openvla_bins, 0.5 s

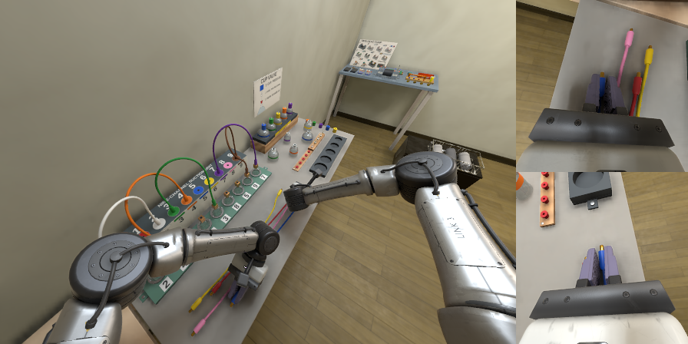R 212 78 737, 48 -7 87, 81 43 -41, 12. L -60 343 486, -43 90 -5, -85 -38 36, 12. Base. Camera 611, 0 -69 -73

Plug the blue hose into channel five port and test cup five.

128 118 116 103 106 157 1 129 118 116 168 137 120 0 128 128 128
